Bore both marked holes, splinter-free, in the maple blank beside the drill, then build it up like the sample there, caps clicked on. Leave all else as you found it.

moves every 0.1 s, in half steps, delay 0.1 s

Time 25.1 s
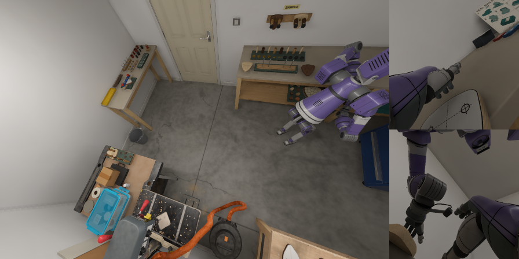C564 R822854466556500583500400500096t515488623i521606624m504606625r487607622e773856360 L833858520525590535445543428000t564404580i523419605m505416611r487422606e797781547

L488430537478516523500e379424575
L486426538476520524500e348454582
R497502503t500502501i500498501m500498500r500498500 L488426539476520524500e340488574
R482510522t500507501i500493501m500492500r500492500 L488428539476520524500e354512552
R467516544t500511501i500489501m500488500r500488500 L488426539476520524500e378514531
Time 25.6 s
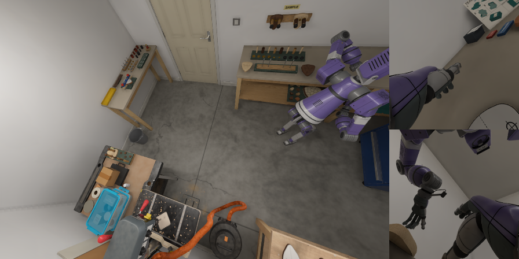C564 R821854467556500583500400500096t515489623i521604625m504605625r487605622e773857361 L829840529509599514428516432000t564404580i523419605m505416611r487422606e761772565

R453522559t500513500i500487500m500488500r500488500 L488428539479520525500e408514518
R448526564500502500500t500512500i500489500m500488500r500488500 L488430539479522525500e432512509
R450526564t500512500i500489500m500488500r500488500 L490434537478520523500e454508504
R453524559t500507500i500489500m500488500r500488500 L490446531481516518500e474506502
R470514539t500506500i500495500m500495500r500495500 L494466518488510511500e492506500
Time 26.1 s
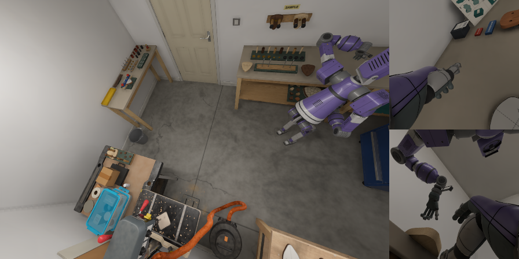C564 R809861482557500582500400500062t515508624i521585626m504586625r488586622e766863376 L825822538489599494417487446000t564404580i523419605m505416611r487422606e745775567

Rt500505500i500496500m500496500r500496500
Rt500501500i500499500m500499500 L500500500500502502500
hold
Rt500501500i500499500m500499500 L500500500
R502500502t500503500i500498500
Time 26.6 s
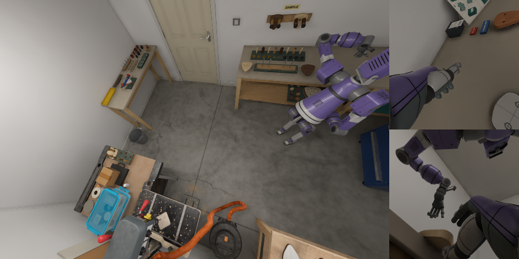C564 R807862485557500582500400500054t515511624i521580625m504581625r488580622e765863377 L825819539485598491415483450000t564404580i523419605m505416611r487422606e744775567

R512500516t500511499i500494499m500497499
R523500532t500501500i500498500m500498500r500498500
R530500543t500502500i500498500r500497500
R530500543t501511499i500493500m500496500
R526500537t500502500i500499500m500499500
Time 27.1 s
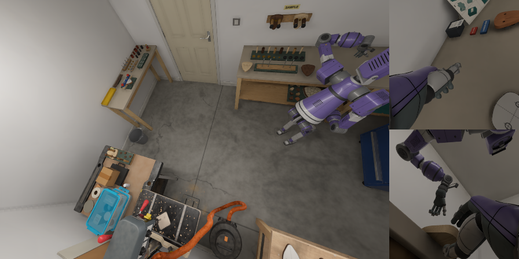C564 R812862492557500582500400500045t515517624i521576625m504578625r488578622e768865383 L825819539485598491415483450000t564404580i523419605m505416611r487422606e744775567

R520500528t500498500i500501500m500499500
R512500516i500504500
hold
hold
Rt500502500i500498500m500498500r500498500
Rt500505500i500495500m500495500r500495500
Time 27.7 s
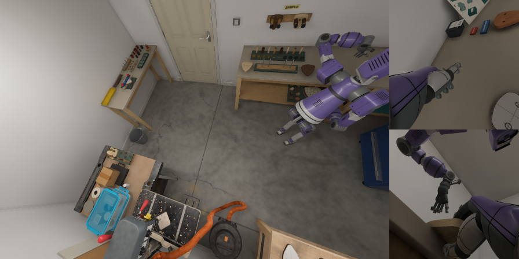C564 R815862497557500582500400500043t515517624i521576625m504576625r488577622e770866389 L825819539485598491415483450000t564404580i523419605m505416611r487422606e744775567

Rr500495500
Rt500504500i500495500m500495500r500495500
Rt500503500i500496500m500495500r500495500
Rt500503500i500496500m500495500r500495500
Rt500503500i500496500m500495500r500495500
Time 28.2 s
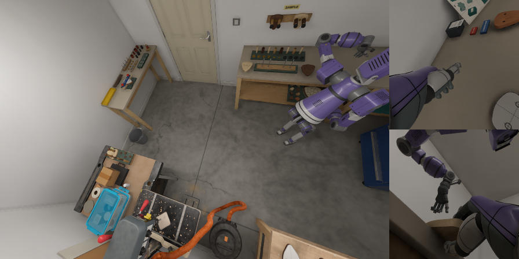C564 R815862497557500582500400500031t515523624i521569625m504569625r488569622e770866389 L825819539485598491415483450000t564404580i523419605m505416611r487422606e744775567

Rt500503500i500496500m500495500r500495500
Rt499504500i500496500m500495500r500495500
Ri500495500m500495500r500495500
Rt500504500i500495500m500500499r500494500
Rt500504500i500495500m500501500r500500499
